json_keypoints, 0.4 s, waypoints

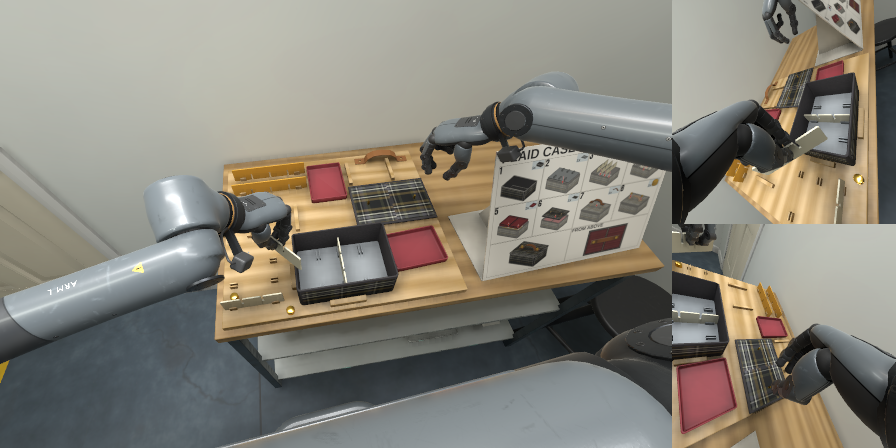R 530 -328 208, 1 0 -100, 75 66 1, 20, tips 17 28 123, 25 65 125, 6 65 125, -13 40 67. L 449 24 183, 2 0 -100, -64 77 -1, 0, tips 16 -40 123, 24 -53 125, 6 -54 124, -13 -42 57. Base. Head -13 55. Camera 121 -16 682, 56 -13 -82, -22 -98 0
{"right": {"points": [529.4, -327.9, 328.0, 515.2, -341.1, 207.9, 545.4, -314.4, 208.1], "thumb": [16.8, 28.3, 123.5], "index": [25.2, 65.3, 125.0], "middle": [5.6, 64.9, 124.5], "ring": [-13.1, 40.4, 66.7]}, "left": {"points": [446.8, 24.2, 303.0, 442.3, 31.7, 182.9, 455.1, 16.3, 183.1], "thumb": [16.3, -39.6, 123.2], "index": [24.0, -53.1, 124.8], "middle": [5.6, -54.1, 124.1], "ring": [-13.5, -41.9, 57.1]}, "base": [0.0, 0.0, 0.000], "head": [-0.222, 0.960]}

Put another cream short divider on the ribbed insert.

{"right": {"points": [529.4, -328.0, 328.1, 514.9, -341.3, 208.0, 545.5, -314.3, 208.3], "thumb": [16.7, 28.3, 123.5], "index": [25.5, 65.6, 125.0], "middle": [5.6, 65.5, 124.6], "ring": [-13.2, 40.4, 66.8]}, "left": {"points": [444.1, -20.2, 307.8, 442.5, -11.7, 187.7, 448.9, -30.6, 187.9], "thumb": [18.7, -58.4, 116.2], "index": [23.1, -41.5, 119.8], "middle": [5.6, -46.1, 120.1], "ring": [-13.2, -41.1, 57.5]}, "base": [0.1, 0.0, 0.000], "head": [-0.221, 0.960]}
